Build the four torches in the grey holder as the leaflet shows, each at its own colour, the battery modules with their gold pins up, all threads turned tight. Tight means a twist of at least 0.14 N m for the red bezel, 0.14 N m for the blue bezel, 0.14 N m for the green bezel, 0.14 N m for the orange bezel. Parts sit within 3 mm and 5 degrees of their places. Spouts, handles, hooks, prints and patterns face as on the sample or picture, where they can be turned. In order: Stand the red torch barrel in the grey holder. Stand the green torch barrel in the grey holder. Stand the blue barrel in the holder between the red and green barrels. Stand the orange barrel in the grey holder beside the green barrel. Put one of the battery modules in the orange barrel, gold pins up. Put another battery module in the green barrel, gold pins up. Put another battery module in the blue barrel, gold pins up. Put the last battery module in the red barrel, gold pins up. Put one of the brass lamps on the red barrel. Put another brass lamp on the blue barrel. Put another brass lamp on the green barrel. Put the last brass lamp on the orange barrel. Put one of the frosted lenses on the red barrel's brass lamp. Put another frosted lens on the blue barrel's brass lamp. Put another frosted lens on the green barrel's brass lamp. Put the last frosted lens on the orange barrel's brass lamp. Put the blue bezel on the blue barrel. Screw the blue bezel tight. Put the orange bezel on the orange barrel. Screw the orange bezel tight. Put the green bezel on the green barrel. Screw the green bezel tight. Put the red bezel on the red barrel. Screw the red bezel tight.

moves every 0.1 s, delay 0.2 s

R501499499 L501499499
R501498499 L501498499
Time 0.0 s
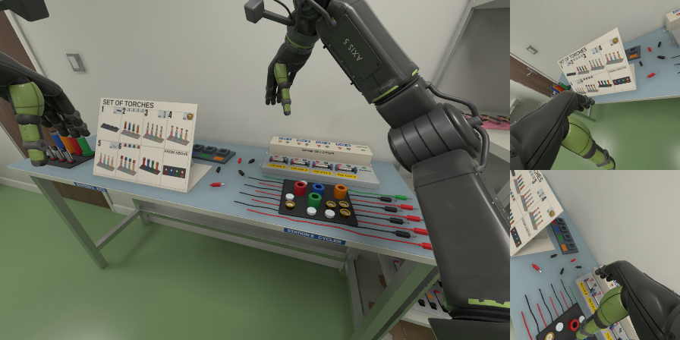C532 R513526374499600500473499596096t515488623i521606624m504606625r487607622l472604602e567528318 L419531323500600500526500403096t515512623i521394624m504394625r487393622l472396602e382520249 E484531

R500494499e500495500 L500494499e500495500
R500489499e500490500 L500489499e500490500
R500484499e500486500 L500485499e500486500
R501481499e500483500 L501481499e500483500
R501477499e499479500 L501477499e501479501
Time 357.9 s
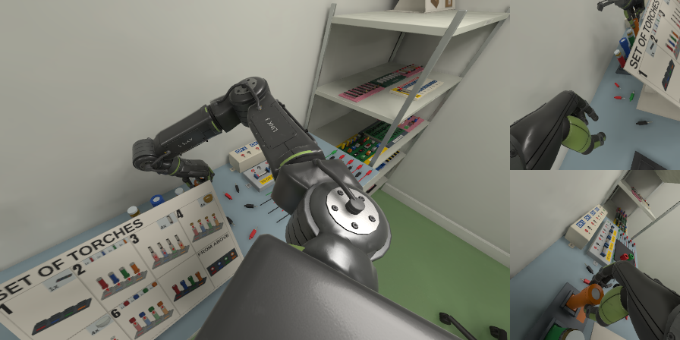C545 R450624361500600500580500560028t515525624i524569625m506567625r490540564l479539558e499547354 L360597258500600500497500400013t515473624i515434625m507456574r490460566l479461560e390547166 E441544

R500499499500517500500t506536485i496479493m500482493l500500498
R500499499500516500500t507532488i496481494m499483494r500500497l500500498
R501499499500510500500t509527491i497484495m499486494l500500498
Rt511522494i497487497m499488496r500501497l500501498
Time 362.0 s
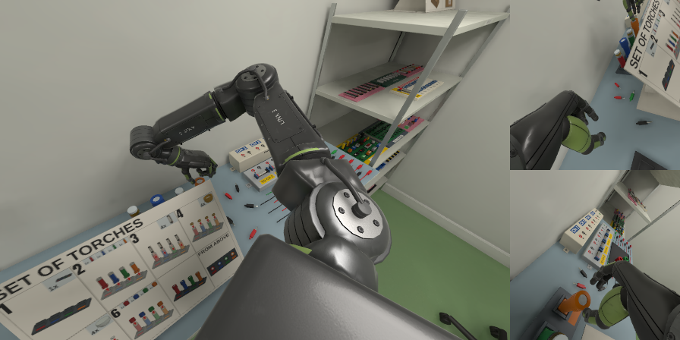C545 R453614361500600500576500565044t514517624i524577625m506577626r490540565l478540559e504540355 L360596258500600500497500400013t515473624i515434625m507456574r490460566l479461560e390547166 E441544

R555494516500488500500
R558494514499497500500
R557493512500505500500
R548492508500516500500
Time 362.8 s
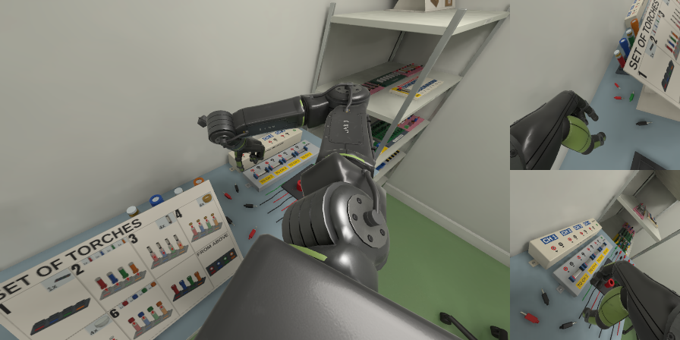C544 R494608371499600500570501572044t514517624i524577625m506577626r490540566l478539560e552550353 L359596258500600500497500400013t515473624i515434625m507456574r490460566l479461560e389547166 E441544

R508494498500531499500e487485503
R506496498500523499500e490488502
R504497498500515500500e493492501
R502498498500507500500
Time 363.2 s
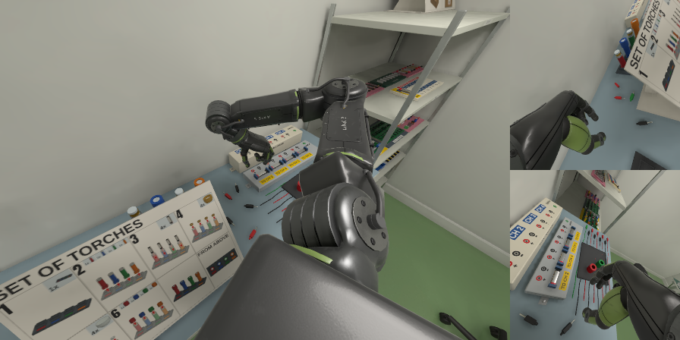C545 R500607371500600500596500529044t514517624i524577625m506577626r490540566l478539560e549546353 L359597258500600500497500400013t515473624i515434625m507456574r490460566l479461560e389547166 E441544

hold
hold
hold
hold
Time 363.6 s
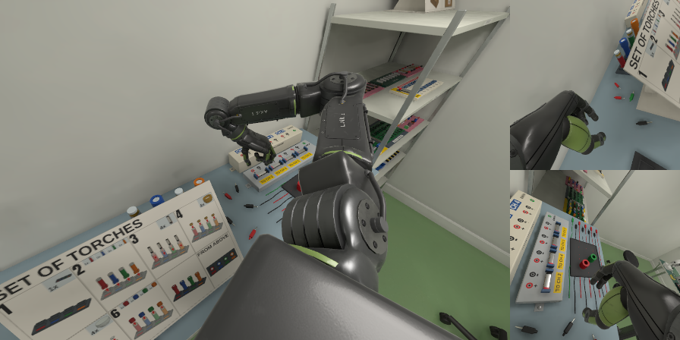C545 R501606371500600500599500516044t514517624i524577625m506577626r490540566l478539560e548544354 L359597258500600500497500400013t515473624i515434625m507456574r490460566l479461560e389547166 E441544

R500499499
hold
R500498499
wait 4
Re497494500
hold
hold
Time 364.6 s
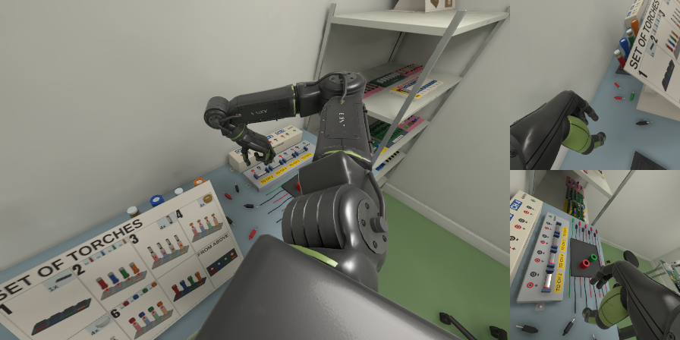C545 R500606371500600500599500516044t514517624i524577625m506577626r490540566l478539560e547544354 L359597258500600500497500400013t515473624i515434625m507456574r490460566l479461560e389547166 E441544

hold
R502500499500494500500
R503501500500487500500e507510499
R505503501500478501500
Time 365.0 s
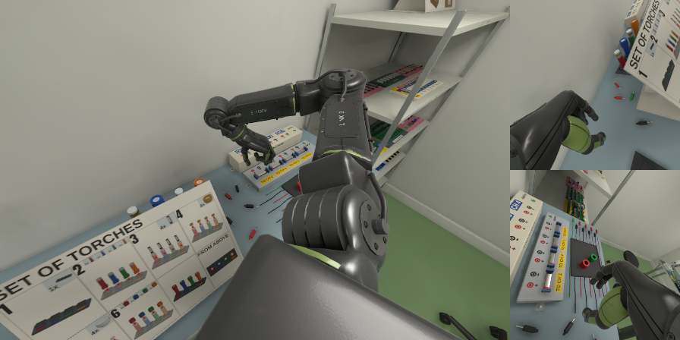C545 R500606371500600500598500517044t514517624i524577625m506577626r490540566l478539560e547542354 L359597258500600500497500400013t515473624i515434625m507456574r490460566l479461560e389547166 E441544

R507504502500471501500
R507504502500467501500
R509506503500465500500
R513507503500467500500e536528480
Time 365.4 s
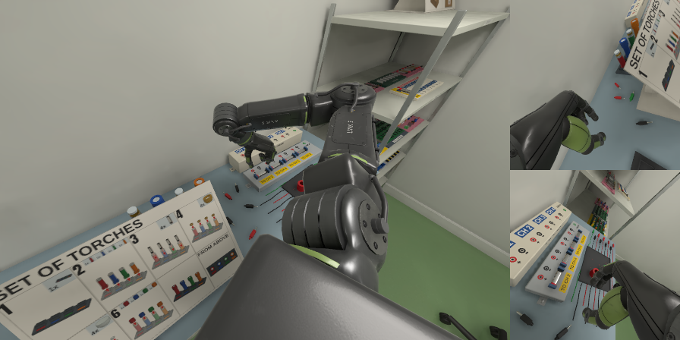C545 R502608372500600500586500552044t514517624i524577625m506577626r490540566l478539560e554549352 L359597258500600500497500400013t515473624i515434625m507456574r490460566l479461560e389547166 E441544

R518509504500470500500e540519474
R528513506501479500500e540512469
R538517506501491500500
R547520506500504500500
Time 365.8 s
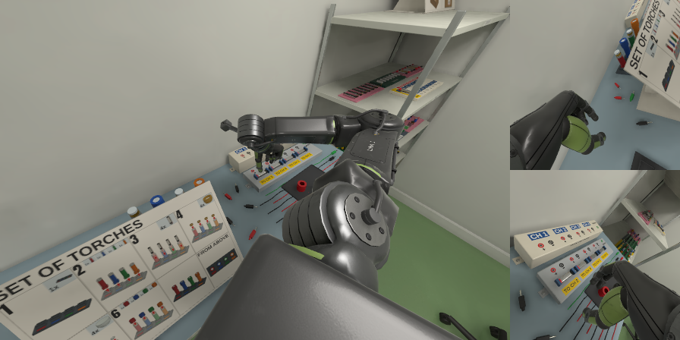C545 R509612375500600500553500585044t514517624i524577625m506577626r490540566l478539560e570560343 L359597258500600500497500400013t515473624i515434625m507456574r490460566l479461560e389547166 E441544

R552523505500513500500
R554524505500517500500e523508470
R555524505500518500500e521509470
R554525505501519500500e515508475
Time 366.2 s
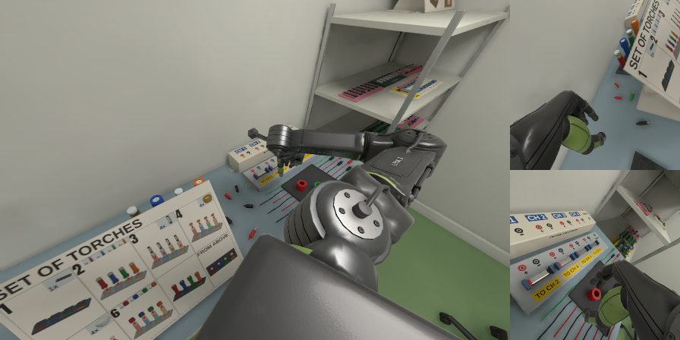C544 R530622378500600500560500580044t514517624i524577625m506577626r490540566l478539560e584564328 L359597258500600500497500400013t515473624i515434625m507456574r490460566l479461560e389547167 E441544

R555525504501519500500e512505478
R552521501500512500500e513503475
R549518498e514495474
R535515495500498500500e510488482
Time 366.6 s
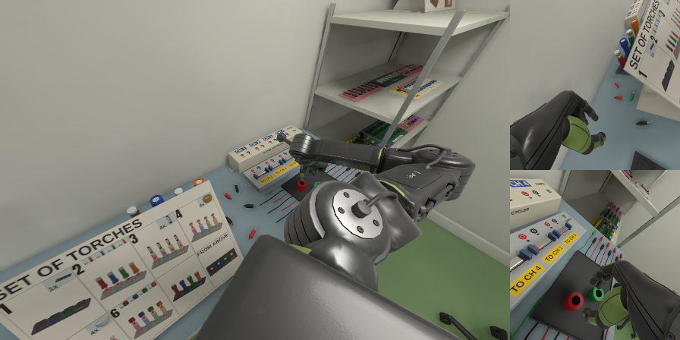C544 R554633380500600500579500561044t514517624i524577625m506577626r490540566l478539560e591568316 L359597258500600500497500400013t515473624i515434625m507456574r490460566l479461560e389547167 E441544

R519512495501496500500e506491489
R508506497e502496496
R501501499
hold
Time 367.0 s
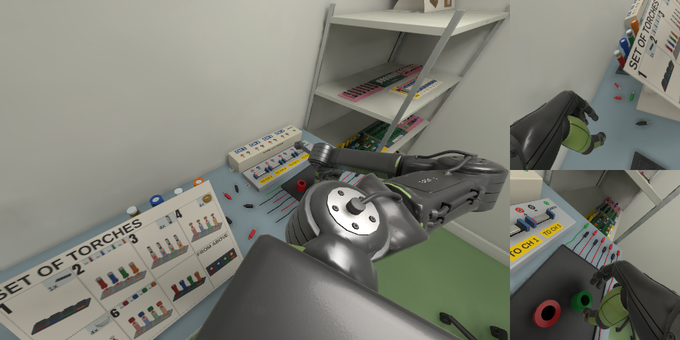C544 R568640379500600500578500563044t514517624i524577625m506577626r490540566l478539560e595565308 L359597258500600500497500400013t515473624i515434625m507456574r490460566l479461560e388547167 E441544

hold
hold
hold
R498508498
R495516497
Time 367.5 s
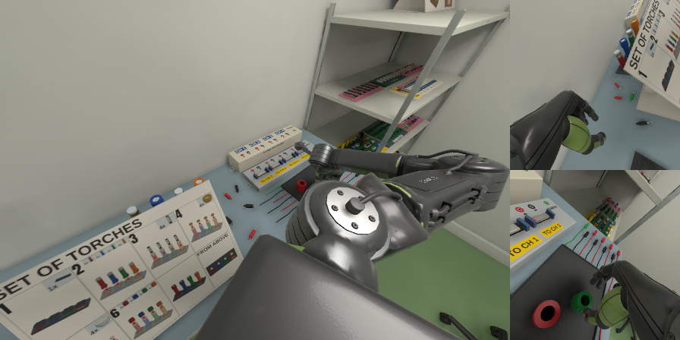C544 R568640379500600500578500563044t514517624i524577625m506577626r490540566l478539560e596564308 L359597258500600500497500400013t515473624i515434625m507456574r490460566l479461560e388547167 E441544

R496517498e496508506
R499514499
R500508499
hold
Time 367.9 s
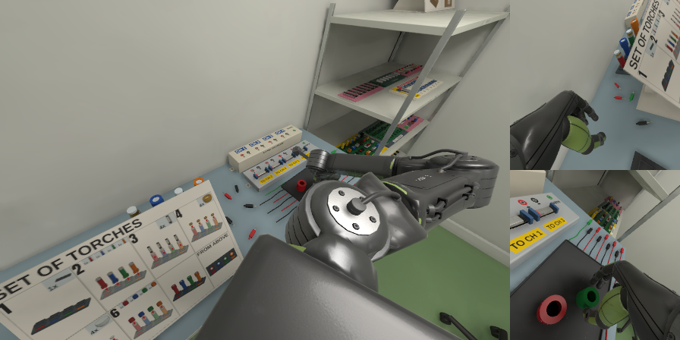C544 R566646378500600500578500563044t514517624i524577625m506577626r490540566l478539560e594566310 L359597258500600500497500400013t515473624i515434625m507456574r490460566l479461560e389547167 E441544

hold
hold
R501499498t501505500i500495500m501495500
hold
Ri500495500m500495500
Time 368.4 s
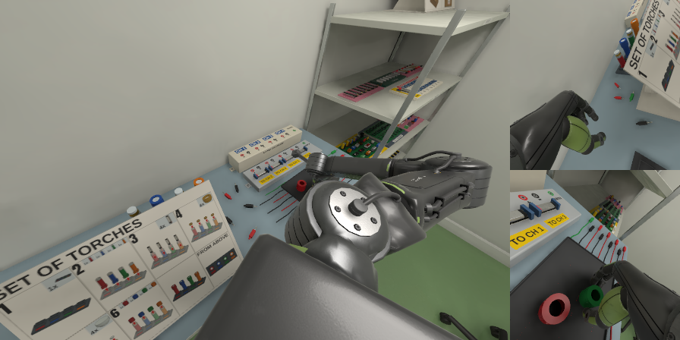C544 R566648378500600500578500563044t514517624i524577625m506577626r490540566l478539560e594567311 L359597258500600500497500400013t515473624i515434625m507456574r490460566l479461560e388547167 E441544

Rt500504500i500496500m500496500
Rt500504499m500497499
R500498499t501518496i499491498m500491497r500500498l501501498
R500494499t503529491i498485496m499487495r500500497
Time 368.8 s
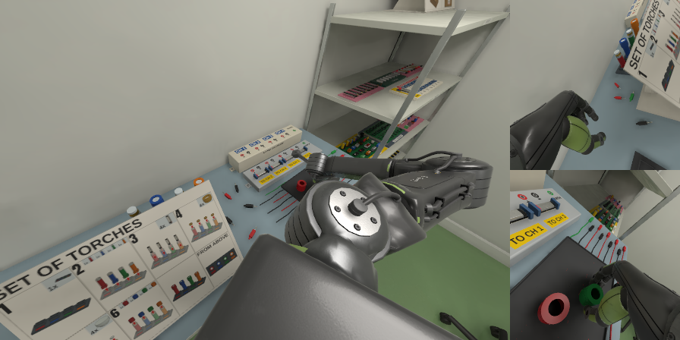C544 R566648378500600500578500563034t515522624i524571626m506571626r490540566l478539560e594567310 L359597258500600500497500400013t515473624i515434625m507456574r490460566l479461560e388547167 E441544

R500489499t503525493i498486496m499489496r500500497l501501497
R500483499t502518495i498488497m500491497r500500497
R500481499t501511498i499491498m500495499r500500497l500500498e503497494
R500487499t501509498i499493498m500497499r500500497l500500498e502499496
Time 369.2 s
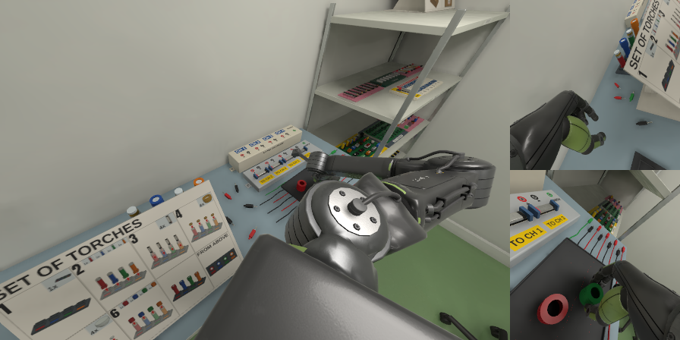C544 R566646378500600500578500563028t515525624i524570626m506568624r490540563l479540557e594566310 L359597258500600500497500400013t515473624i515434625m507456574r490460566l479461560e388547167 E441544

Rt501506499i499494499m500497500r500500497l500500498
Rt501505499i499495499m500498500r500500497l500501498
Rt500505499i500496499m500499500r500501498l500501498
R499497499t500504499r499502500l500500499
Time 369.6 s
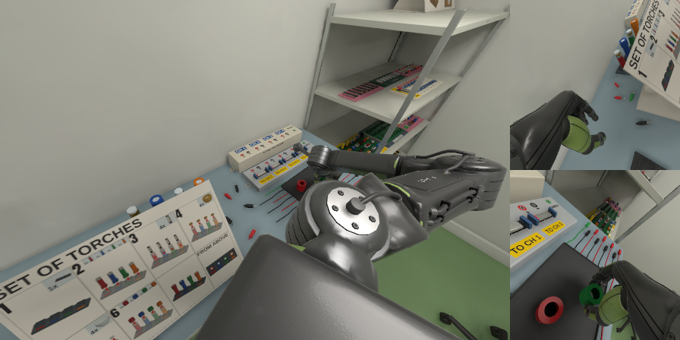C544 R566641378500600500578500563030t515524624i524570625m506568625r490540560l479540554e595565309 L359597258500600500497500400013t515473624i515434625m507456574r490460566l479461560e388547167 E441544

R494490497500498500500l500500501
R486483495500495500500r500501501
R471480492500491500500t501506499e498496505
R455479490500487500500t501508499i499496499m500498499e495498512
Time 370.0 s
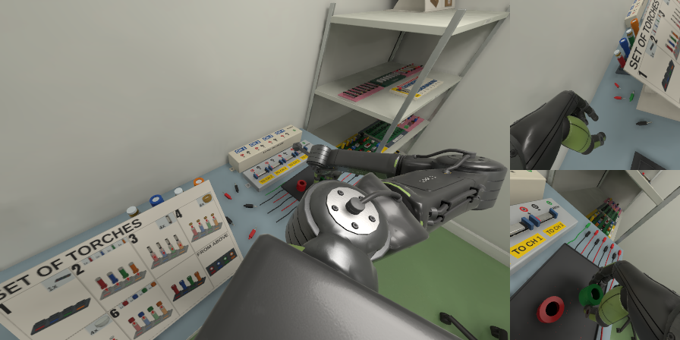C544 R565639378500600500577500564031t515523624i524570625m506568625r490542559l478541553e595564308 L359596258500600500497500400013t515473624i515434625m507456574r490460566l479461560e388547167 E441544

R446480490500485500500i499495499r500500499l500500499e491499520
R443483491500484500500t501508498r500501498l500500498e486497528
R441486493500485500500t501507499e481497535
R441487494499485500500e475497539
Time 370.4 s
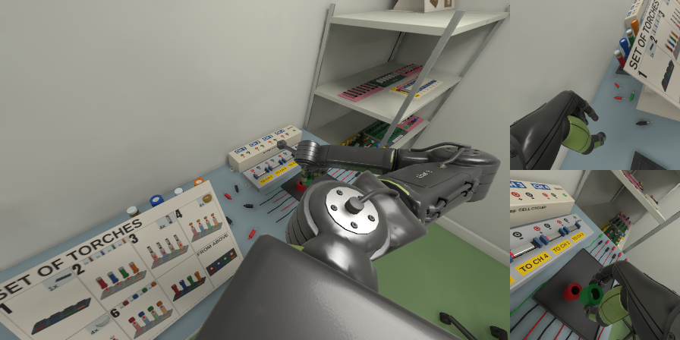C544 R548631375500600500564500577030t515523624i524570625m506568625r490542559l478541554e593563314 L359597258500600500497500400013t515473624i515434625m507456574r490460566l479461560e388547167 E441544

R441487494499486500500e471498540
R442487493500485500500
R442486491500483501500
R443485490500482501500
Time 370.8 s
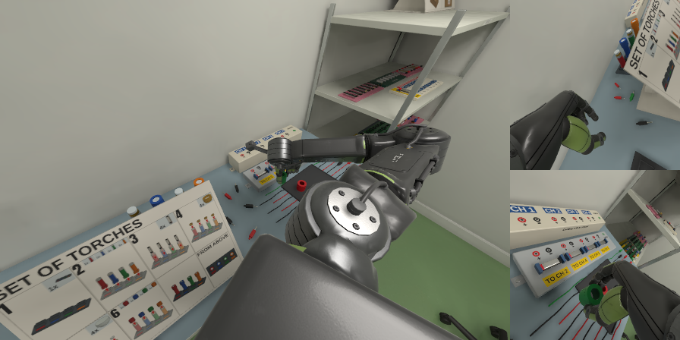C544 R521625372500600500545500589030t515523624i524570625m506568625r490543557l478541552e583561330 L359597258500600500497500400013t515473624i515434625m507456574r490460566l479461560e389547167 E441544

R443484488500481500500t501506499m500499500
R443483486500479500500i499496500r500499500l501500501
R445482485500478501500
R445481485500477501500r500499501
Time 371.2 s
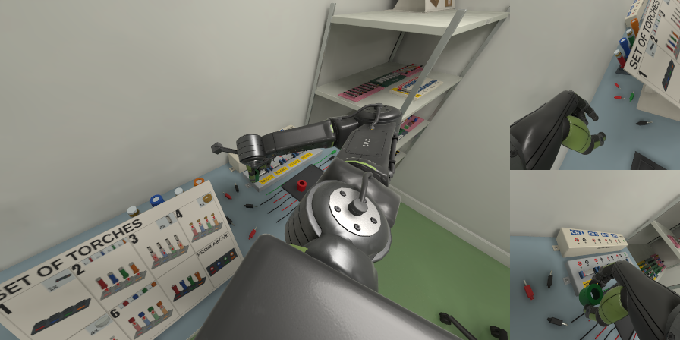C544 R495619368500600500519500598030t515523624i524570625m506568625r490543557l478541552e566557345 L359597258500600500497500400013t515473624i515434625m507456574r490460566l479461560e389547166 E441544

R445483484500477500500t500505499e459485516
R445485484500477500500t500504499m500499500r500500501l500500501e456483513
R444488484500478500500r500500501
R443493483499480500500i499497499r500500502l500499502
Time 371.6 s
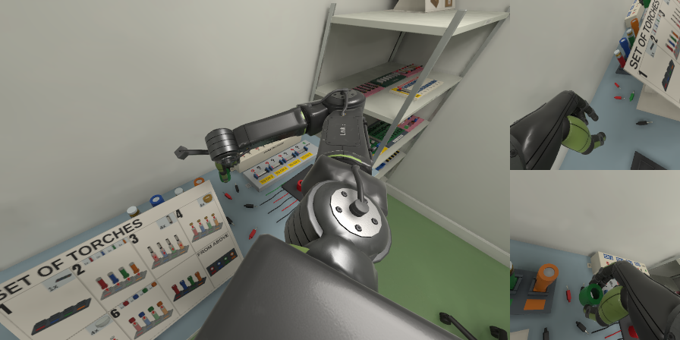C545 R470612362501600500485500599031t515523624i524570626m506568625r490542558l479541553e548552354 L359597258500600500497500400013t515473624i515434625m507456574r490460566l479461560e389547166 E441544

R445497483499482501500
R451501485500484501500i500496499
R466505490500489501500t501507499i500495499m500498499
R482508494500494501500t501509499i499494499r499500498l500501498
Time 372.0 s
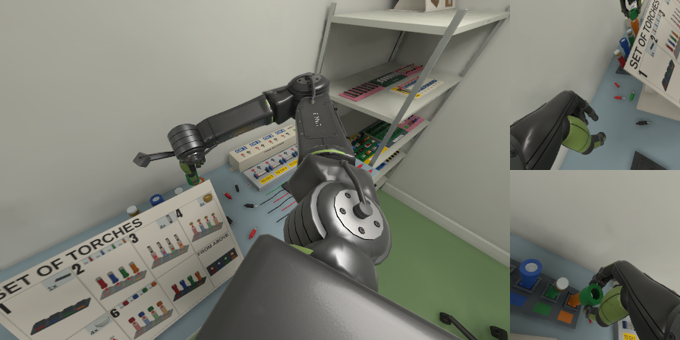C544 R445609355501600500455501589031t515523624i523570626m506568625r490542560l478540555e528545358 L359596258500600500497500400013t515473624i515434625m507456574r490460566l479461560e389547166 E441544

R494505498
Rt501506499i499495499r500501497
Rt501504499i500496499m500499500r500500499
Rr500500501l501500501
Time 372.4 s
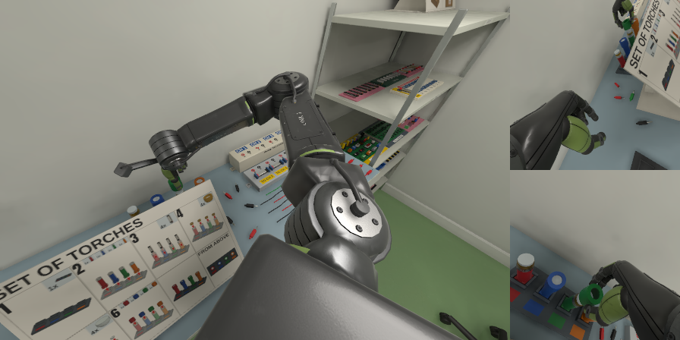C544 R435611352501600500445501584030t515524624i523570626m506568625r490542559l478541553e519545358 L360596258500600500497500400013t515473624i515434625m507456574r490460566l479461560e390547166 E441544

Rt500504499
Rr500500502
Rt500505499
Rt501506499
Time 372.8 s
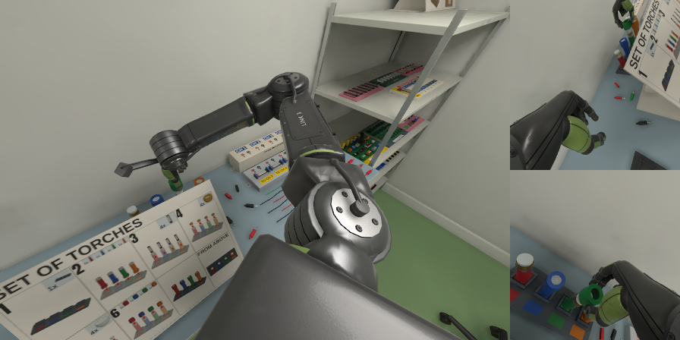C544 R435611352500600500445500584031t515523624i524570625m506568625r490542559l479541554e519545358 L359596258500600500497500400013t515473624i515434625m507456574r490460566l479461560e389547166 E441544

hold
Ri499496499r500500499
R501499500
hold
Rt501507499l500500499e496494499
Rr500500499e495486498
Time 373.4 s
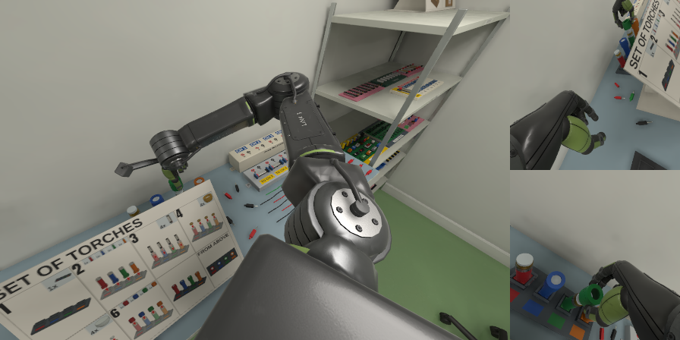C544 R435611352500600500445500584031t515523624i524570625m506568625r490542560l479541554e519545358 L360596258500600500497500400013t515473624i515434625m507456574r490460566l479461560e389547166 E441544

Re494482497
Ri499495499e493481496
Re492479495
Re491479494
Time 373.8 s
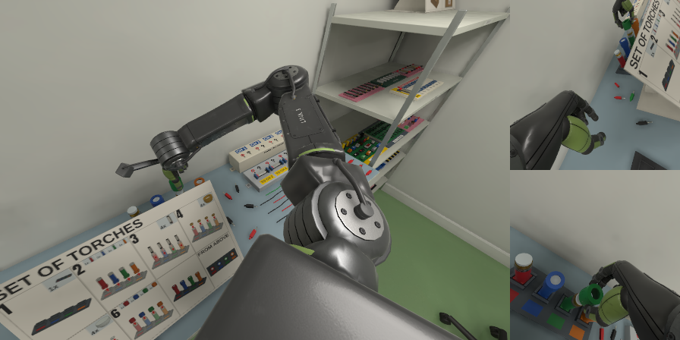C545 R435612352500600500445500584030t515523624i524570625m506568625r490542559l478541553e518541357 L359597258500600500497500400013t515473624i515434625m507456574r490460566l479461560e389547166 E441544

Re491481494
hold
Rt500505499
hold
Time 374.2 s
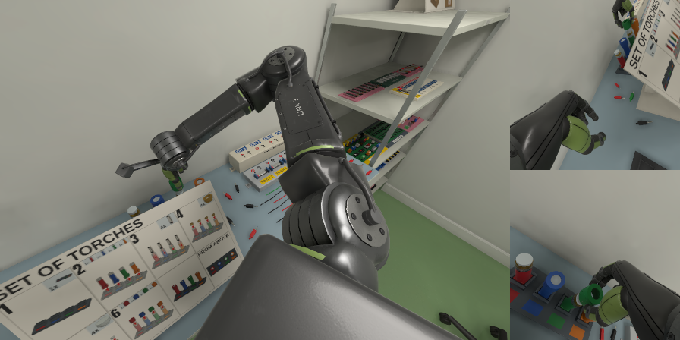C544 R435612352500600500445500584030t515523624i523570625m506568625r490542559l478541553e515532355 L360597258500600500497500400013t515473624i515434625m507456574r490460566l479461560e389547166 E441544

hold
R501504499500500499500
R500509499501500499500e495508502
R500511499e496512503
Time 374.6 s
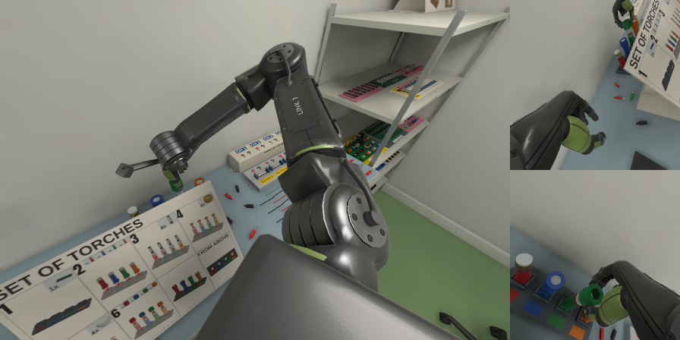C545 R435612352500600500445500584031t515523624i523570625m506568625r490542559l478541553e515531355 L360597258500600500497500400013t515473624i515434625m507456574r490460566l479461560e389547166 E441544

R501512499e495512502
R501512499e496512502
R501512499e496513502
R501510500e498512502
